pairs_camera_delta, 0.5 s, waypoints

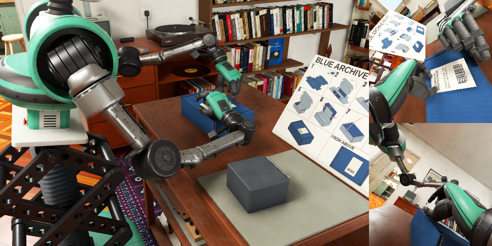R 52 -67 1135, -51 -1 86, -23 -96 -14, 7, tips 15 31 124, 16 62 126, 7 43 74, -10 40 66, -22 39 59. L 162 -91 1212, 3 89 45, -67 -32 67, 15, tips 16 -26 124, 15 -69 125, 7 -43 72, -10 -40 64, -22 -39 58. Base. Camera 1298, -2 -89 -46

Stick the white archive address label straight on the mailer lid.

R: position x=-4 y=+0 z=+4 rotation rx=-1.8 ry=+6.7 rz=+2.7 grip=+1 thumb thumb_x=+0 thumb_y=-1 thumb_z=+1 index index_x=+0 index_y=+0 index_z=+0 middle middle_x=+0 middle_y=+0 middle_z=+0 ring ring_x=+0 ring_y=+0 ring_z=+0 little little_x=+1 little_y=+0 little_z=-1 | L: position x=-1 y=+6 z=+4 rotation rx=+0.3 ry=-0.3 rz=+0.6 grip=-1 thumb thumb_x=-1 thumb_y=+0 thumb_z=+0 index index_x=+0 index_y=+2 index_z=+0 middle middle_x=+0 middle_y=+0 middle_z=+0 ring ring_x=+0 ring_y=+0 ring_z=+0 little little_x=+1 little_y=-1 little_z=+0 | base forward=+0 left=+0 turn_left=+0.0
